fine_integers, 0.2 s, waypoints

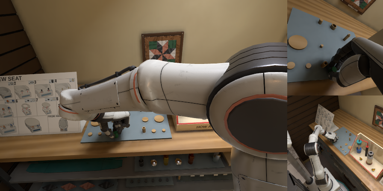R 448 365 39, 0 0 -100, 86 -50 0, 12, tips 21 51 176, 34 83 178, 9 86 178, -14 57 87, -30 57 78. Base. Camera -14 215 531, 84 1 -54, -2 -100 -5
44818,36507,3864,-27200,-15662,23,1229,2127,5066,17643,3405,8287,17777,886,8564,17779,-1363,5704,8696,-2967,5702,7795,0,0,0

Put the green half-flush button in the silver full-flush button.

44822,36513,3872,-27219,-15788,44,0,2202,6035,17361,3318,7922,17692,845,8118,17591,-1413,5804,8303,-2969,5799,7506,36,88,4
